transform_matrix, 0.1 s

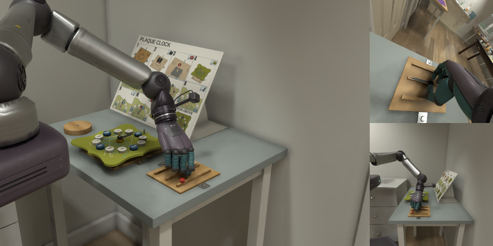R 461 -110 10, 0 0 -100, -42 -91 0, 7, tips 17 31 107, 18 63 108, 6 44 74, -10 41 66, -21 39 60. Base. Camera -263 -646 507, 75 55 -37, 59 -81 2
matrix: 0.909 -0.416 -0.004 0.461 -0.416 -0.909 -0.002 -0.110 -0.003 0.003 -1.000 0.010; gripper: 0.007; thumb: 0.017 0.031 0.107; index: 0.018 0.063 0.108; middle: 0.006 0.044 0.074; ring: -0.010 0.041 0.066; little: -0.021 0.039 0.060
base: 0.000 0.000 0.000

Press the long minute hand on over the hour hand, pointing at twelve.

matrix: 0.909 -0.416 -0.004 0.461 -0.416 -0.909 -0.001 -0.110 -0.003 0.002 -1.000 0.010; gripper: 0.003; thumb: 0.017 0.033 0.106; index: 0.019 0.058 0.108; little: -0.022 0.039 0.059
